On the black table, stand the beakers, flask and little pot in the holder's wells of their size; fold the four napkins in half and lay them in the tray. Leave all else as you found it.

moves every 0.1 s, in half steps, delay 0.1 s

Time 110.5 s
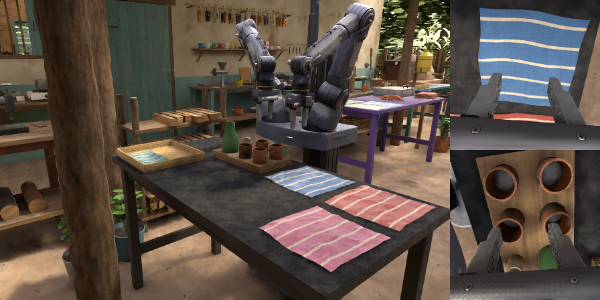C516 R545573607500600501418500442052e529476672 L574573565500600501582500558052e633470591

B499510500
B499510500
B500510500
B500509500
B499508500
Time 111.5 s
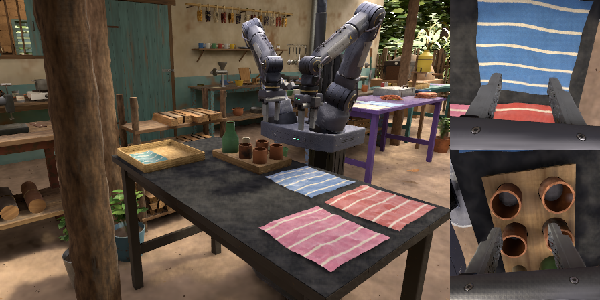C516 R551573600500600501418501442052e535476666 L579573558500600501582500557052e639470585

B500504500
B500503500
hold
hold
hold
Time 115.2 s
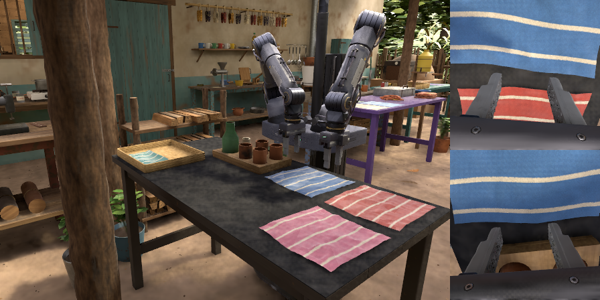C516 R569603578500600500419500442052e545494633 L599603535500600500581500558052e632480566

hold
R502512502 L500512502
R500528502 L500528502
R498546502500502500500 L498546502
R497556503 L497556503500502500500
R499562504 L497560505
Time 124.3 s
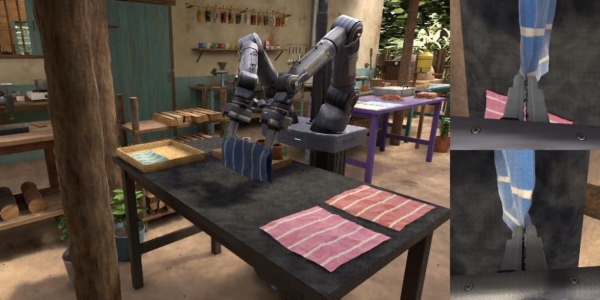C516 R500583559469592475428460443002e527493644 L532583519469592476572540557002e606485565

R418500539494500507500 L418498539494500507500
R416498539494500509500 L416498539492500507500
R416498539494500509500 L416498539492500508500
R418498539494502507500 L416496539494500509500
R418498537494502507500 L420498538494500507500
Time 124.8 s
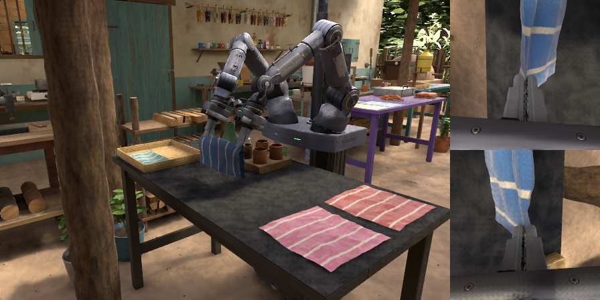C516 R477583569463588471431453445002e518493653 L509583529463588470569547555002e591488571

R416498537494500509500 L418498537494500507500
R416498539494500509500 L416498539494500509500
R418498539494500507500 L418498539494500509500
R418498537494500507500 L418498537494500507500
R416498539492500507500 L416498539494500507500
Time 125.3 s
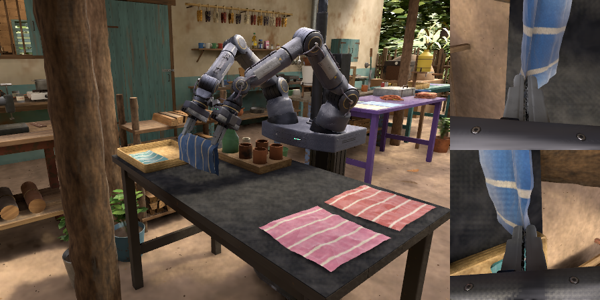C516 R454583579457584467434446448002e510496660 L487583538458584466566554553002e575495579

R416498537492500508500 L416498539494500509500
R418498537494500509500 L418498537494500509500
R422498536494500507500 L423498534494500507500
R425498535494500507500 L427498533494502507500
R436498529496500507500 L436496529494502507500
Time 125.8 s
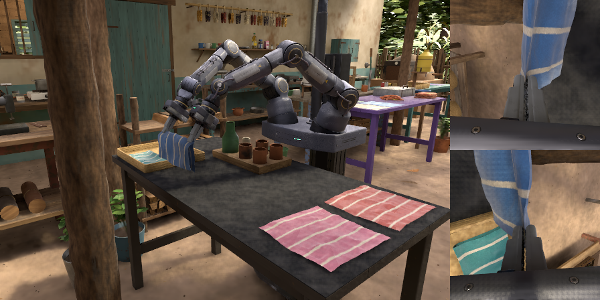C516 R432583588452579462438439451002e501502668 L464583548453580462562560550002e562507587

R450496524497500505500 L450496524495500505500
R466496515497500503500 L466498515497500505500
R477498511 L477498511
R491498504500500502500
L500498502
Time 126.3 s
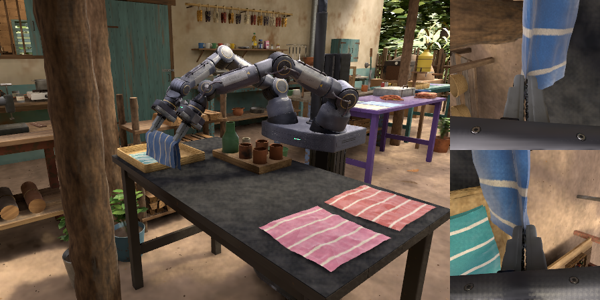C516 R421583593450577460440436452002e497507672 L453583553450577460560564548002e557515591

hold
hold
hold
hold
R504496499 L504498499
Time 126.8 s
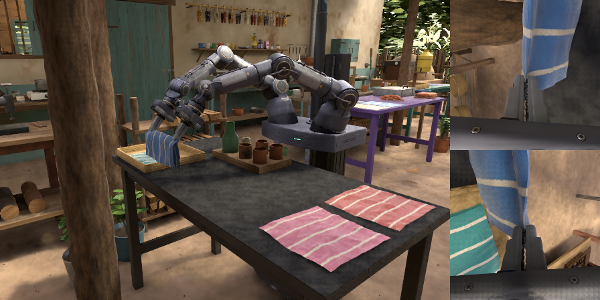C516 R421583593450577460440436452002e497507672 L453583553450577460560564548002e557515591

R507496497 L507498497
hold
hold
hold
hold
B500494500
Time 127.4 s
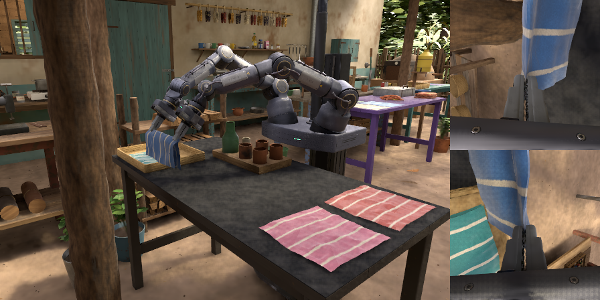C516 R421583593450577460440436452002e498506671 L453583552450577460560564548002e557515591

B501482500
B502468501
B503456501
L499498506498498500500 B504447500
B504442500
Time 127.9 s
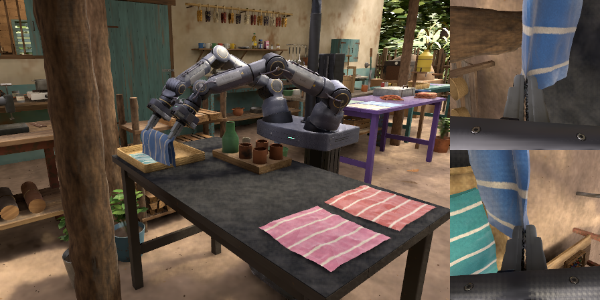C516 R411583604450577460440436452002e485506685 L443583563450577460560564548002e544515604

B504439501
B503439501
B503443500
B503450500
B503459501
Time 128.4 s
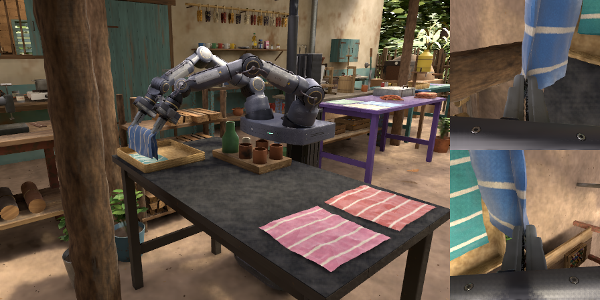C516 R389583627450577460440436452002e464506708 L422583587450577459560564548002e524515628

B502472501
B501485500
hold
hold
R502498500
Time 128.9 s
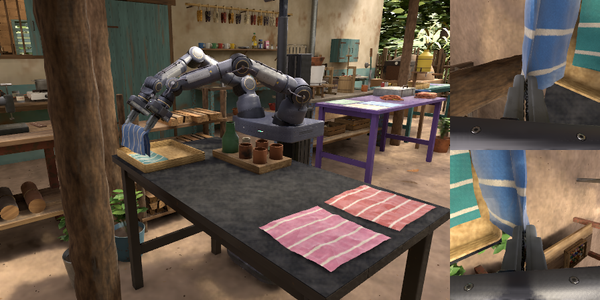C516 R383583634450577460440436452002e459506713 L415583594450577459560564548002e519515633

hold
hold
hold
hold
hold
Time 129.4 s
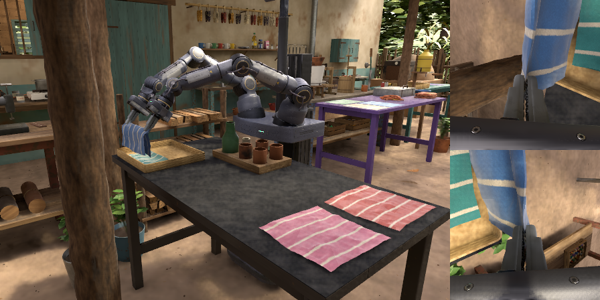C516 R383583634450577460440436452002e459506713 L415583594450577459560564548002e518515633

hold
hold
hold
R502508500 L502508500
R500518502 L500520502
R495532503 L496532501
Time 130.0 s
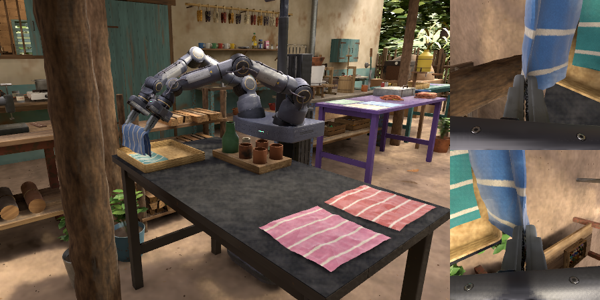C516 R383584634450577460440436452002e459507713 L415584594450577459560564548002e518516633

R495540505 L495538503500502500500
R499540506 L499540504
R503534505 L503536505
R510528508 L510528508
R516524512 L516522512
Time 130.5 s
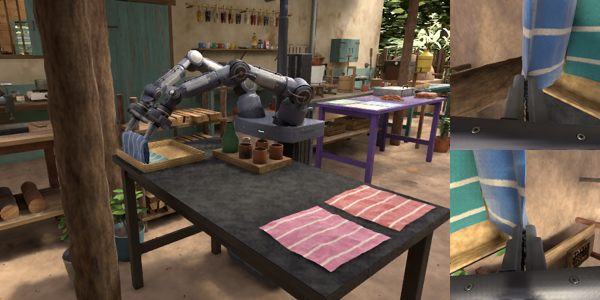C516 R382594636450577460440436452002e457511711 L414595595450577460560564548002e516521634

R522516513 L521518515
R523514515 L521514515
R523514515 L523514515
R521514515 L523516515
R521514515 L523516515
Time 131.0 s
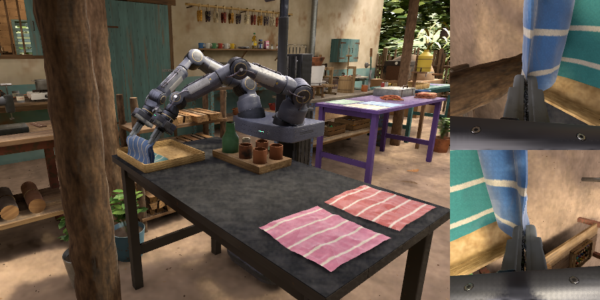C516 R386600640450576460440436452002e459508711 L419600599450577460560564548002e516517637

R521514515 L521514515
R521516515 L521514515
R523518515 L521518515
R521518515 L521518515
R519516515 L521518515
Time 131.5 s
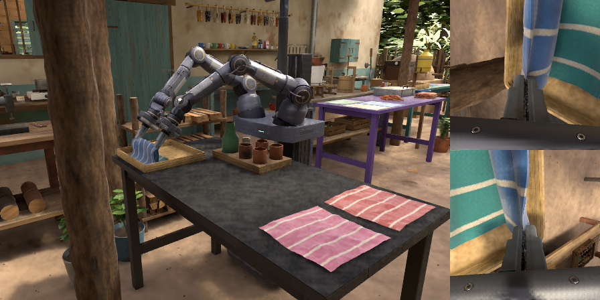C516 R392604644450576460440436452002e462505707 L424604603450577460560564548002e516514642

R521518515 L522518513
R522518513 L519518515
R520518513 L520518513
R518518512 L518518512
R518518510 L516518512
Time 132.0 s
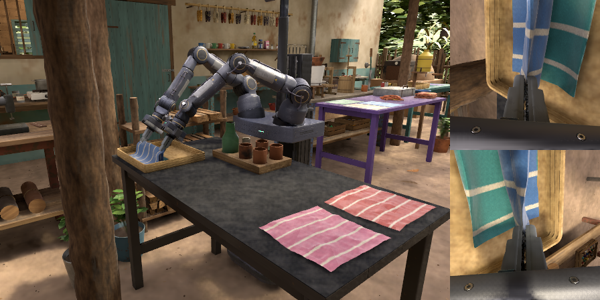C516 R396610647450577460440436452002e466504701 L428610607450577460560564548002e515514648

R516518510 L516518510
R514518509 L516518510
R514518509 L516518510
R514518511 L514518509
R514516509 L512516509
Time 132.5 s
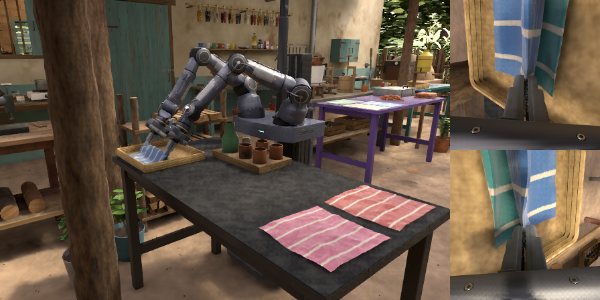C516 R400615650450577460440436452002e469506694 L432615610450577460560564548002e514515653

R511512506 L511512506
R507506504 L509506506
R505502503 L505502503
hold
hold
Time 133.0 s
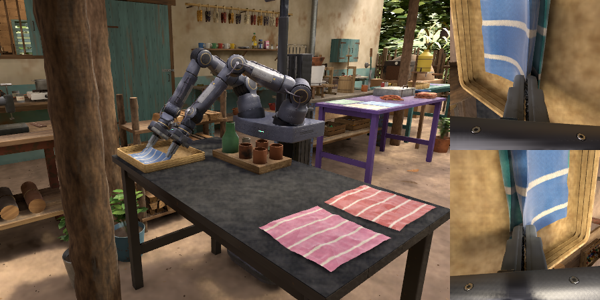C516 R401618652450577460440436452002e470507692 L434618611450577460560564548002e514516656

hold
R502498500500500500514 L502498498502500502514
hold
L502498500500500500500
L502498500
hold
